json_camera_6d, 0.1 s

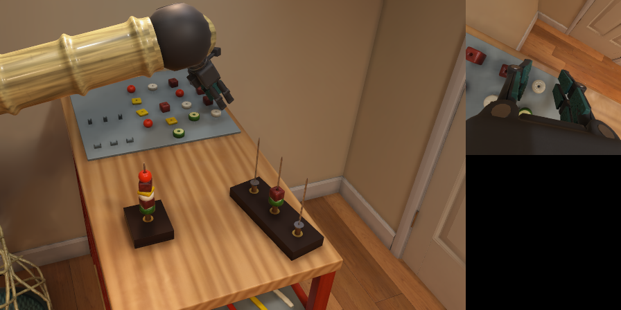R -41 -179 1487, 39 54 74, 55 51 -66, 52. Base. Camera 803, 5 -81 -59
{"arm": {"position": [-0.041, -0.179, 1.487], "rotation": [0.742, -0.663, 0.102, 0.549, 0.513, -0.659], "gripper": 0.052}, "base": [0.000, 0.000, 0.000]}

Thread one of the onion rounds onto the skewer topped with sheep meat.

{"arm": {"position": [-0.041, -0.164, 1.496], "rotation": [0.742, -0.663, 0.102, 0.549, 0.513, -0.659], "gripper": 0.052}, "base": [0.000, 0.000, 0.000]}
